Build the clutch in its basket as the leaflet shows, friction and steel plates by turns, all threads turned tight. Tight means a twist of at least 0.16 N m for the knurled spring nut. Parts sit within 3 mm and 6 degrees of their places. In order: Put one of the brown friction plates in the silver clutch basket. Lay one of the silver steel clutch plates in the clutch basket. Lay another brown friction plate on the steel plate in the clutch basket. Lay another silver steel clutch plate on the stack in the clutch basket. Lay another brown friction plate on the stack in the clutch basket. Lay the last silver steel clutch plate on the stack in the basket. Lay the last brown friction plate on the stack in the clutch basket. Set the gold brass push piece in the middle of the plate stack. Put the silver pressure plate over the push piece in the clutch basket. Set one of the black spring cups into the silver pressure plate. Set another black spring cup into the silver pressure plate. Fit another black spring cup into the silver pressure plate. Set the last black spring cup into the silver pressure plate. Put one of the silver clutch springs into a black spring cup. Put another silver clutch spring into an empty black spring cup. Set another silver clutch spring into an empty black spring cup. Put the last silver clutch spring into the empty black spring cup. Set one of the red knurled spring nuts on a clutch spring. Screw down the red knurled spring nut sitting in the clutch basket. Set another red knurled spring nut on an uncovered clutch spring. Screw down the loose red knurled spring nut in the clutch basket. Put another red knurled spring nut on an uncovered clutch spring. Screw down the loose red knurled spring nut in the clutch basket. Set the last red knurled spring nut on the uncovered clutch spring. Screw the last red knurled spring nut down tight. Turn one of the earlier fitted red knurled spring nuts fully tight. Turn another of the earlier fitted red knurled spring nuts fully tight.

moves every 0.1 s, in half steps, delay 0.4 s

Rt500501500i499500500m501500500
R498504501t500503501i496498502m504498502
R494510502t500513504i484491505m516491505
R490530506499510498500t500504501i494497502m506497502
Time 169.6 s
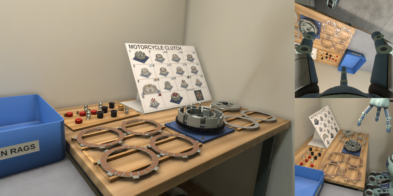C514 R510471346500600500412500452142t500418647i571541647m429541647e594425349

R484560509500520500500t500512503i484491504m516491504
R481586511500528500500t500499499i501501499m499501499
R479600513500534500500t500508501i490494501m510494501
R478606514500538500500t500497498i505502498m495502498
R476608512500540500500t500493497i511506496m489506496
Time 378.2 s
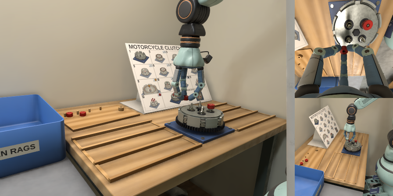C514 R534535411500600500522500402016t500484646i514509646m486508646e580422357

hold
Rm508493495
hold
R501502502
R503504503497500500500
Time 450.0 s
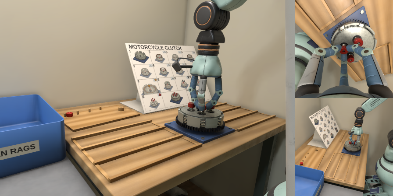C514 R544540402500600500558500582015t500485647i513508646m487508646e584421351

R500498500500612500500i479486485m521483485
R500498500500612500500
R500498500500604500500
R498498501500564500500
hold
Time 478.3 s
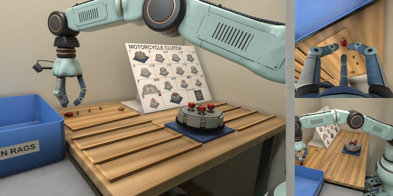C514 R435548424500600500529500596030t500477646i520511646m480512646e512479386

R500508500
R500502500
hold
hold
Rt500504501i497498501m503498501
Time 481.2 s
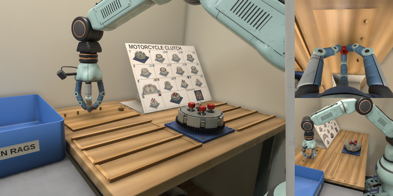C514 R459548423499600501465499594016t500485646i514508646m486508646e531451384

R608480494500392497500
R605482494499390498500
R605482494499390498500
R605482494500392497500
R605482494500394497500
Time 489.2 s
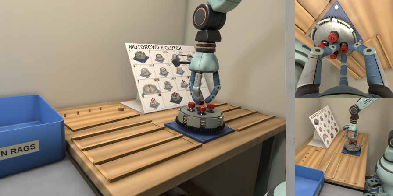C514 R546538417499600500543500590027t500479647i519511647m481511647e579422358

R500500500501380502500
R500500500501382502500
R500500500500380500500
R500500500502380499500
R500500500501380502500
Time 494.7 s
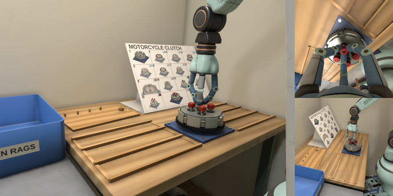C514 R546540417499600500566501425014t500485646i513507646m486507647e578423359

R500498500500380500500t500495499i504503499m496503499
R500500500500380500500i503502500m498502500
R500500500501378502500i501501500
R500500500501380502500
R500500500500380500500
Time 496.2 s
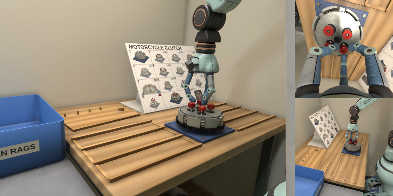C514 R546539417499600500457500591028t500478646i519511646m481511647e579422358

R500500500500380500500
R500500500501380502500
R500500500501380502500
R500500500501378502500
R500500500502380499500
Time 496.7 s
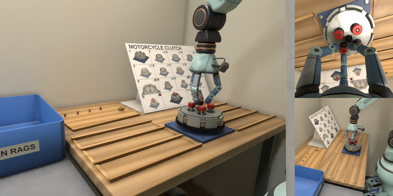C514 R546539417500600500400500491028t500478646i519511646m481511647e579423358

R500500500502380499500
R500502500500380500500
R500506500501388502500
R500504500501432502500
R502502499500474500500
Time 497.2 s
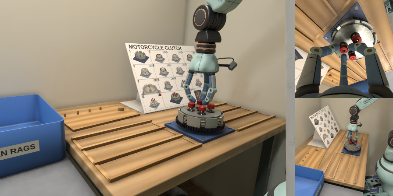C514 R546539417500600500464500407028t500478646i519511646m481511647e579423358

hold
Rm499502500
Rt500504500i496498500m504499500
R500500500500506500500
R500500500500518500500t500504500
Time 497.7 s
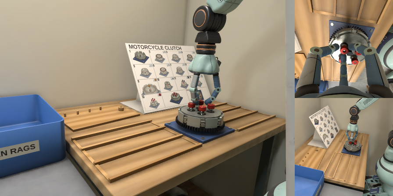C514 R546540417499600500528500404027t500478646i519511646m482509646e578423359

R500500500500554500500t500504500i496498500m504498500
R500500500500590500500t500504500i500500501m500500501
R498500501500606500500t500502500i500501500m499500500
R498500501499610498500t500506497i491495495m509493495
R500500500499610498500t500512493i481490489m518489489
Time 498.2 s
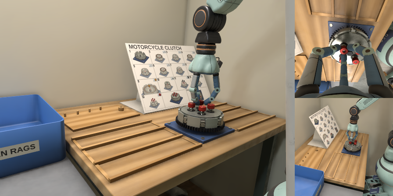C514 R546540417499600500517500401020t500482646i516509646m485509647e578423359

R502500499500612500500t500518490i475486483m524486484
R502500499500612500500m522488485
R499500498498612501500i477487485
R499498498498612501500m522490486
R499498498500612500500
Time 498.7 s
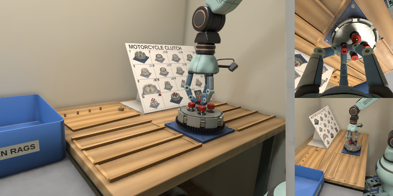C514 R546540417500600500421500439015t500485646i514508646m487506646e578423359

R499498498499612498500m522491486
R499498498499612498500
R499498498500610500500
R497498500500612500500
R497498500500610500500
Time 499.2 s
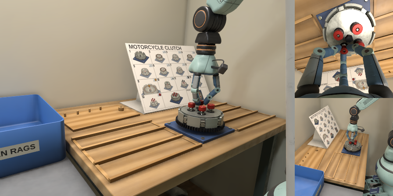C514 R546540417500600500408500538014t500485646i514508646m487506645e578423359

R497498500500612500500
R497498500500610500500
R497498500500610500500i478486485m523492487
R497498503500612500500
R497498503501612502500
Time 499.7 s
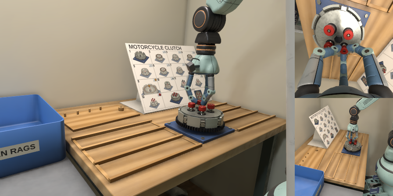C514 R546540417500600500485500599014t500485646i514508646m487506645e578423359

R497498503501610502500
R497498503500612500500
R497498503500612500500
R500498503500612500500
R500498503500612500500
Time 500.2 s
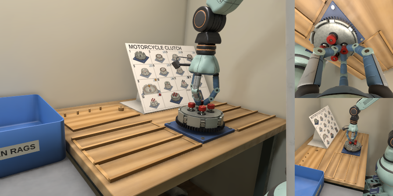C514 R546540417499600500577500564015t500485646i514507646m487507646e578423359

R500498503500612500500
R500498503500612500500
R500498503500602500500
R500498503500564500500
R501498502502524499500
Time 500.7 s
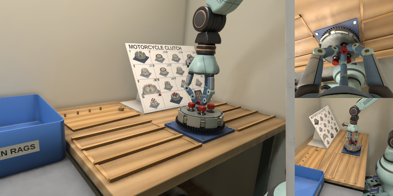C514 R546540417499600500594501465015t500485646i515507646m488507646e578423359

hold
hold
R501498502500492500500t500513493i482489489m517493490
R501498502500480500500t500504498i494496497m506498497
R501496502500442500500t500499500i501500500m499501500
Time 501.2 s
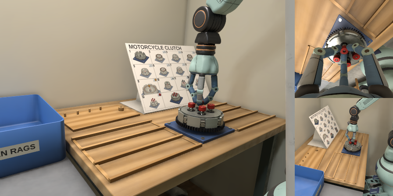C514 R545540417500600500566501425015t500485646i515507646m488507646e578423359

R501494502500402500500t500497500i503501500m498502500
R501494502500382500500t500497500i503501500m498502500
R501496502501380502500
R500500500501380502500
R500502500500378500500
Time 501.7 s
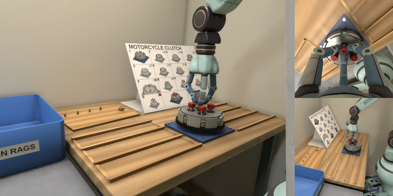C514 R546540417500600500590500457019t500483646i516509646m484508647e578423359

R500500500500380500500
R500500500500382500500
R500500500500380500500t500499500m499501500
R500500500500378500500i500501500m498501500
R500500500501378502500t500499500
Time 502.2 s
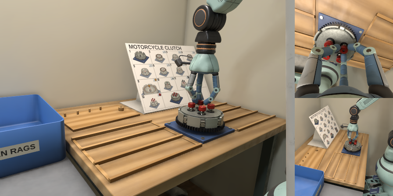C514 R546539417500600500578500562023t500481646i518510646m484509646e579423358

R500500500501380502500t500499500
R500500500500380500500
R500500500500380500500
R500500500500378500500t500499501
R500500500500380500500
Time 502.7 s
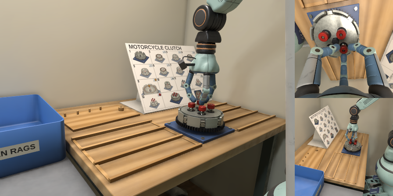C514 R546539417499600500478499597025t500480646i518510646m482510646e579422358

R500500500500380500500
R500500500501382502500
R500500500501380502500
R500500500502380499500
R500500500502380499500
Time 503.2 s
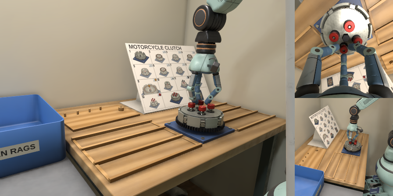C514 R546539417499600500403500523026t500478647i518510646m482510646e579423358

R500500500500380500500
R500500500501380502500
R500500500501380502500
R500502500500380500500
R500506500500386500500
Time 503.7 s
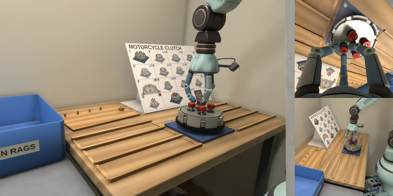C514 R546539417500600500436500423026t500478647i518510646m482510646e579423358

R500504500500430500500
hold
R500500500500496500500m499502501
Ri501500500
Rm498502501
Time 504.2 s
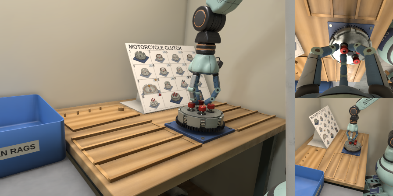C514 R546540417500600500528500404025t500478647i518510646m482509646e578423359

Rt500506500i496498500m503499501
R499502498500506500500i496498500m504498500
R499502498500518500500t500506500i496498500
R500500500500554500500t500506500i496498500m505497500
R500500500500590500500t500504498i495498498m504497498
R502500499500608500500t500511494i486492492m513492492
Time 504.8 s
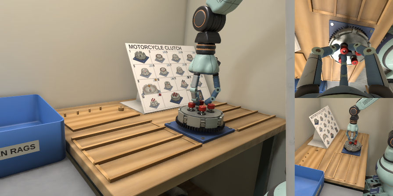C514 R546540417500600500528500404020t500483647i516509647m484509647e578423359

R502500499499610498500t500518489i478488485m521488485
R500500500499610498500t500520489i476487484m523488485
R500500500500612500500
R500498497500612500500m522489486
R499498498499614498500
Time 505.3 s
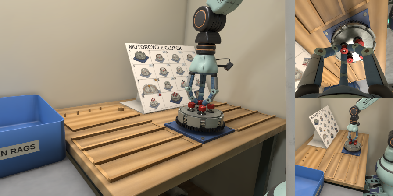C514 R546540417499600500452500412015t500485647i514508646m487507646e578423359

R499498498499610498500i477487485
R499498498500610500500
R499498498500612500500
R499498498500612500500
R497498500500612500500
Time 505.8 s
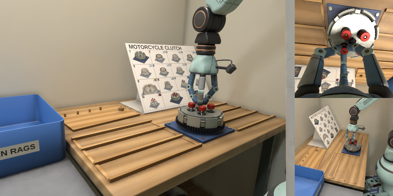C514 R546540417500600500400500496014t500485646i514508646m487507646e578423359

R497498500498612501500
R497498500498612501500
R497498500500612500500
R496498501500612500500
R497498503500614500500
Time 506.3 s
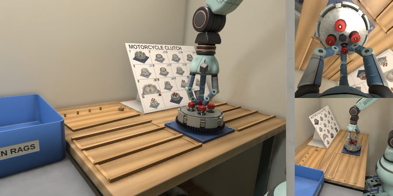C514 R546540417500600500446500584014t500485646i514508646m487507646e578423359

R497498503500612500500
R497498503500610500500m522491486
R497498503500610500500
R497498503500612500500
R500498503502610499500
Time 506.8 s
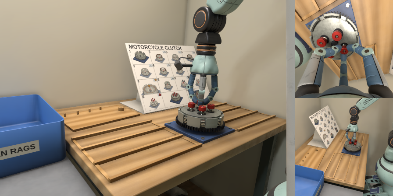C514 R546540417500600500546501589014t500485646i514508646m487507646e578423359

R500498503502614499500
R500498503500612500500
R500498503500610500500
R500498503500612500500
R501498502500604500500
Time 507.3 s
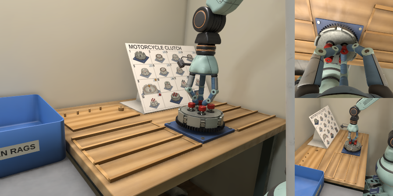C514 R545540417500600500600500506014t500486646i514508646m487507646e578423359

R501498502500566500500
hold
hold
Ri477486484m522490486
Rt500514493i482489489m517492490
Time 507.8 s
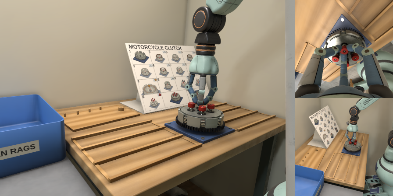C514 R545540417499600500567500426014t500486646i514508646m487507646e578423359

R501498502500494500500t500505498i494496497m506497497
R501498502500480500500t500499500i501501500m499501500
R501496502500442500500t500497500i503501500m498502500
R503494500500402500500t500496500i504501500m497502500
R502496499500382500500i503501500
R500498500501380502500i501500500
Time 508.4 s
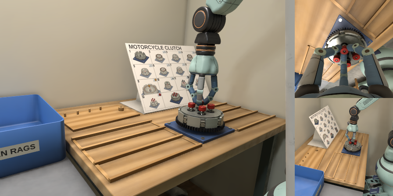C514 R545540417499600500570500429017t500485647i515509646m486508646e578423359

R498500501501380502500i499500500
R500500500500380500500t500499500i499500500
R500500500500380500500
R500500500500382500500t500499500m499501500
R500500500501382502500t500499500i501500500
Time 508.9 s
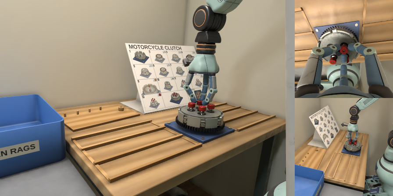C514 R546539417499600500598501522024t500481647i518510646m483510646e579423358

R500500500501378502500
R500500500500378500500
R500500500500380500500
R500500500500380500500
R500500500500380500500
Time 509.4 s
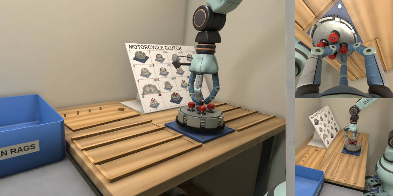C514 R546539417499600500523500597025t500479647i518510646m482510646e579423358

R500500500500380500500
R500500500501380502500
R500500500501382502500
R500500500500380500500
R500500500502380499500
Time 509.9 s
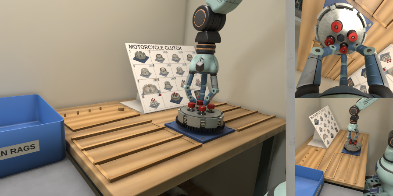C514 R546539417500600500422500563026t500479647i518510646m482511646e578423359

R500500500501378502500
R500500500500380500500
R500500500500380500500
R500500500501380502500
R500500500501380502500
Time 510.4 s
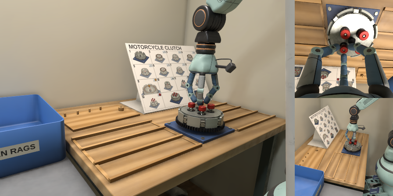C514 R546539417499600500409499459026t500479647i518510646m482511646e579423358

R500502500502380499500
R500506500502388499500
R500504500500430500500
hold
Rm499502501
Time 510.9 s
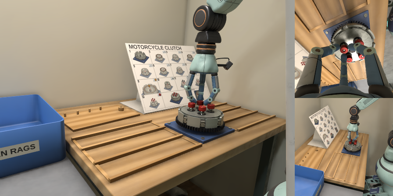C514 R546540417500600500498500400026t500479647i518510646m482511646e578423359

Rm499503501
Rt500505500i496498500m503500501
R500502500500506500500
R500502500500516500500t500505500i496498500m503499501
R500500500500540500500t500505500i500501500m499500500
R500500500500564500500t500504498i495497498m505496498
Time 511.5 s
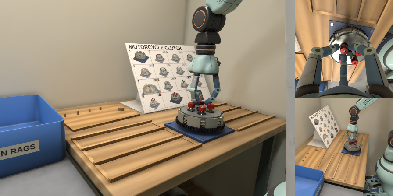C514 R546540417500600500528500404024t500480647i518510646m483509646e578423359

R500502500500574500500t500511494i486492492m513491492
R502502499500576500500t500514492i481489489m519489489
R502500499500578500500t500516491i479489487m519489487
R502498499500578500500t500513493i482491490m516491490
R500498500499578498500t500515492i480490488m518490489
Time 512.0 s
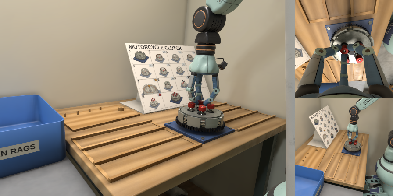C514 R545540417499600500486500401016t500485647i515508646m486508646e578423359

R499498498499578498500t500517491i478488486m521490487
R499498498500576500500t500518490i477487485m522489486
R500498497500576500500t500516491i479489487m519491488
R500498497500578500500t500518490i477488485m521489487
R499498498500578500500
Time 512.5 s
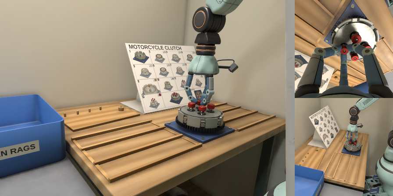C514 R546540417500600500424500435015t500485646i515508646m487507645e578423359

R499498498498576501500
R499498498498578501500
R499498498500578500500
R497498497500576500500
R496498498500576500500
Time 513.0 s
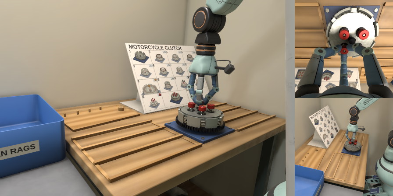C514 R546540417500600500400500502015t500485646i515508646m487507645e578423359

R497498500500578500500
R497498500500578500500
R497498500500578500500m522490486
R497498500500578500500
R496498501500576500500
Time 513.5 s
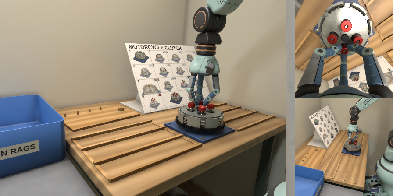C514 R546540417500600500426500567015t500485646i515508646m487507646e578423359

R496498501500578500500
R497498503501578502500
R497498503501578502500
R497498503500578500500
R497498503500576500500
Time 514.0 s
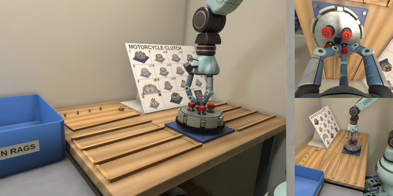C514 R546540417500600500490500599015t500486646i515508646m487507646e578423359

R497498503500576500500
R497498503501578502500
R498498504501578502500
R498498504500578500500
R498498504500578500500
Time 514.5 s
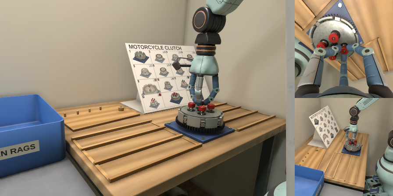C514 R546541417500600500558500581015t500486646i515508646m487507646e578423359

R500498503500578500500i477487485m522491486
R500498503500576500500
R500498503500578500500
R500498503500578500500
R500498503500578500500
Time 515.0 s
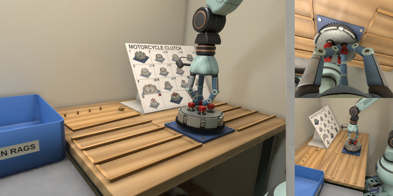C514 R546541417500600500597501522015t500486646i515507646m487508645e578423359

R500498503502576499500
R501498502502576499500
R501498502500572500500
R503498503500546500500
R501498502500518500500
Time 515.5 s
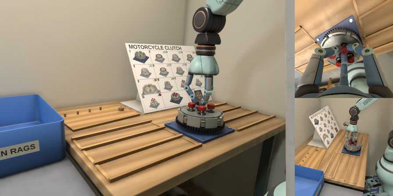C514 R545541417500600500588500453015t500486646i515507646m488508645e578423359

hold
hold
R501498502500494500500t500512494i484493491m514493492
R501498502500480500500t500504498i494497498m505498498
R501496502500440500500t500499500i501500500m499501500
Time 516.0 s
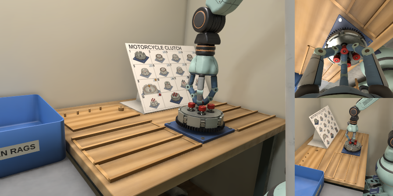C514 R545541417499600500566500425015t500486646i515507646m488508645e578423359

R503494500500402500500t500497500i503501500m498502500
R501494502501384502500t500497500i503501500
R501496502501380502500m500501499
R500500500500380500500i500499500
R500500500500380500500i500499500
